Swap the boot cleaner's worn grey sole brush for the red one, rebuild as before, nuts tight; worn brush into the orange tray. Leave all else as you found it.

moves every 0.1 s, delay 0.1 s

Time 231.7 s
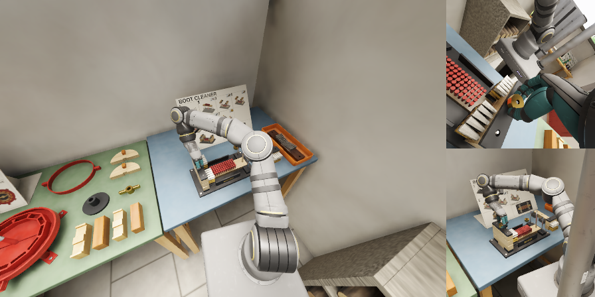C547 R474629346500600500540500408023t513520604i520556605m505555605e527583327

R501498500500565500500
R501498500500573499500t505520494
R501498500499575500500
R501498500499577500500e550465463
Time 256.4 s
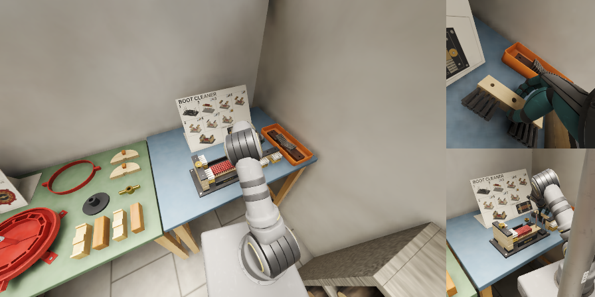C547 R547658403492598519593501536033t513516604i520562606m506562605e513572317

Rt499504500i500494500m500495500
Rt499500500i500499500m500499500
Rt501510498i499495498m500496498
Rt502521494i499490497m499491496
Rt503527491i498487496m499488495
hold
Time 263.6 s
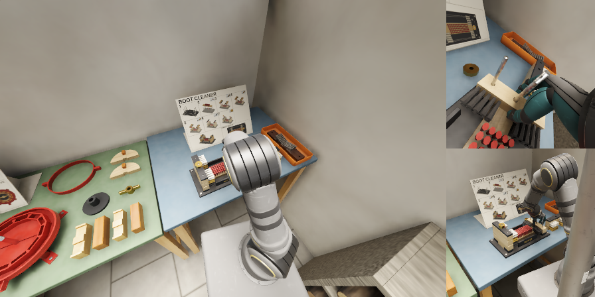C547 R527652370491598518592501539033t512515604i520560605m505561605e513553291

Rt500498500
hold
Rm500501500
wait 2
R500498500
R500489500
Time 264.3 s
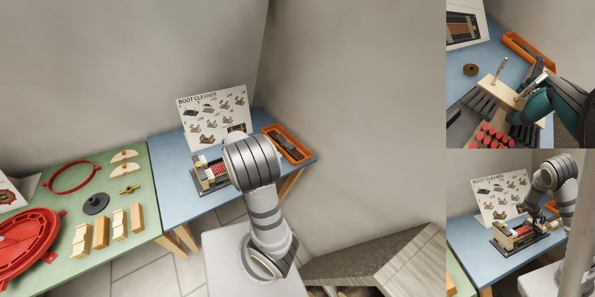C547 R527652370491598518592501539044t512511604i520567605m505568605e513553291

R500478500
R501465500
R501456500
R501450500
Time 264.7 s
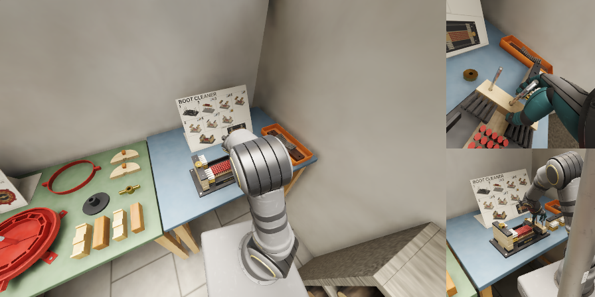C547 R527645370491598518592501539044t512511604i520567605m505568605e516552288

R501447500
R505448502
R511452504499497500500
R517466507498482499500
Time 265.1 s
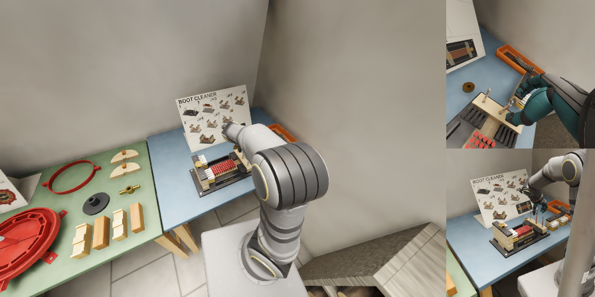C547 R527629370491598518592501539044t512511604i520567605m505568605e524548281

R523481508496466497500
R528497510496453496500
R532508511496449495500
R531513511497452495500
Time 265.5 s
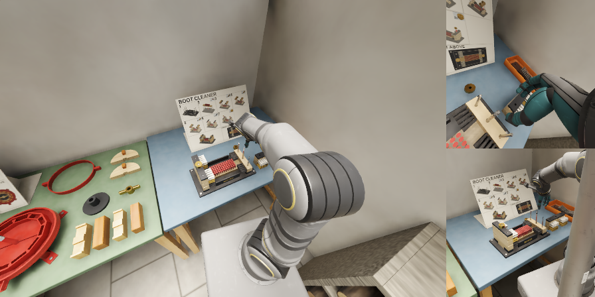C547 R533623372488599512578502562044t512511604i520567605m505568605e531547276

R528514510499459496500
R526513509500465496500
R525512509500468495500
R525512510501468495500
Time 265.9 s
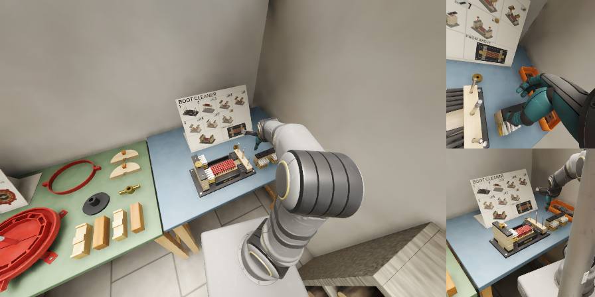C547 R542628374489599502538502593044t512511604i520567605m505568605e532547277

R525513510501467495500
R525514510501465495500e504507529
R527516511502459495500e511511536
R530519512503453495500
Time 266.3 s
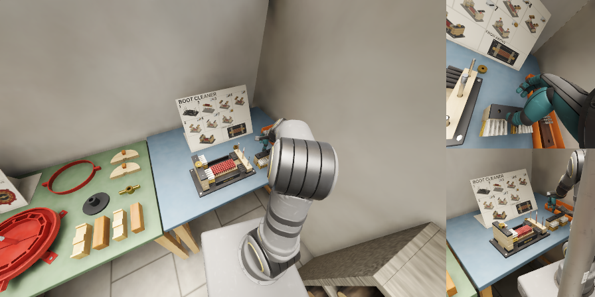C547 R550632377495600498504502600044t512511604i520567605m505568605e530549285

R527521511503458496500
R522521508503470497500
R513516505503483498500
R507509502502492499500
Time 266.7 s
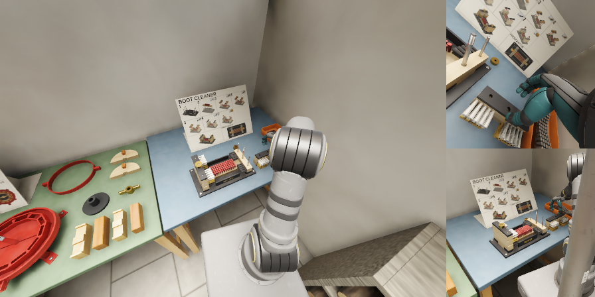C547 R557638379499600498466501594044t512511604i520567605m505568605e535553297

hold
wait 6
R499500500
hold
hold
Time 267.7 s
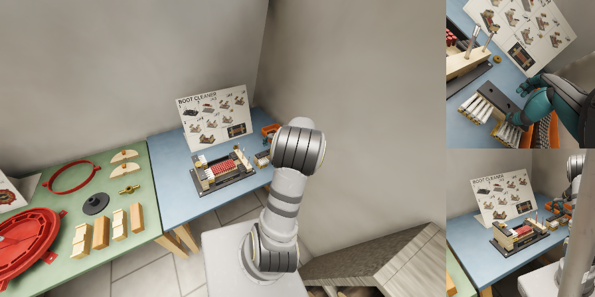C547 R559640380500600500460500592044t512511604i520567605m505568605e536555299

hold
hold
R501508500
R501516500
R501528500
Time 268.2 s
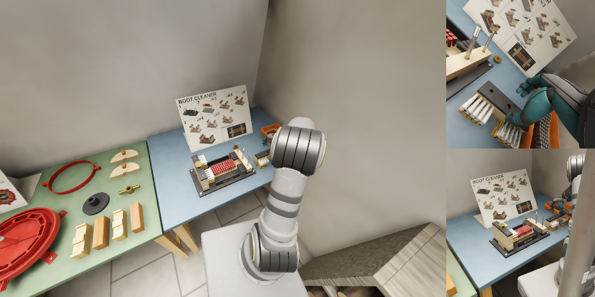C547 R559640380500600500460500592044t512511604i520567605m505568605e536555299

R500535500
R500537500
R500536500t501503500i500497500m500497500
R501529500t501505500i500495500m500495500
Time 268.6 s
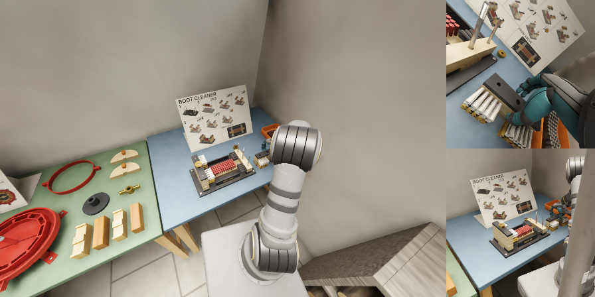C547 R559648380500600500460500592044t512511604i520567605m505568605e538557304

R500523500i500495500
Rt500504500i500495500m500495500
R500507500t500504500i500495500m500495500
Ri500495500m500495500
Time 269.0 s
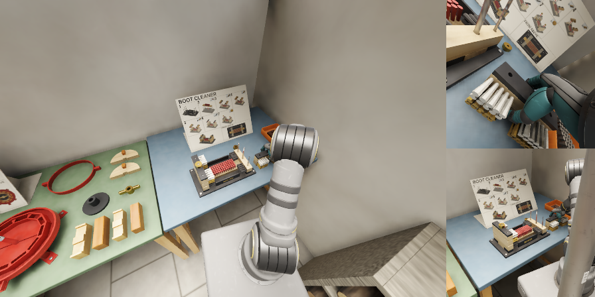C547 R559658380500600500460500592034t513515604i520562605m505562605e539560307

Rt500503500i500495500m500498500
Rt500503500i500501500m500501500
Rt500501500i500501500
Rt500508499i499494499m500495499
Rt501517496i498487497m500489497
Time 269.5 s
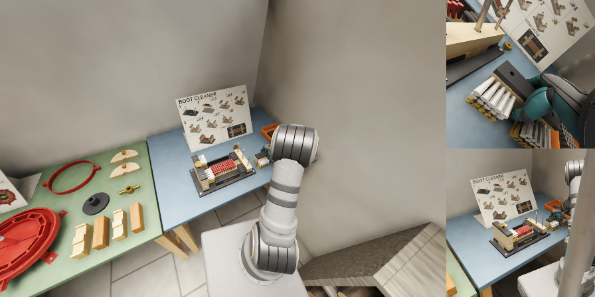C547 R559658380500600500460500592029t513519604i520559606m505560605e539560308

Rt502525492i498484495m499486495
hold
R500498500t503526491i498485495m499487495
R501489500
R501478500
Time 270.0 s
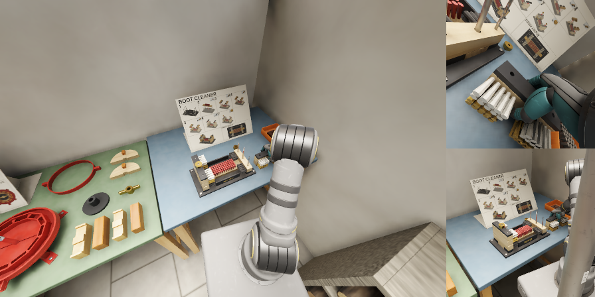C547 R559658380500600500460500592024t513520604i520557605m505558605e539560308

R500465500m500488496
R500458500
R500452500
R499451500
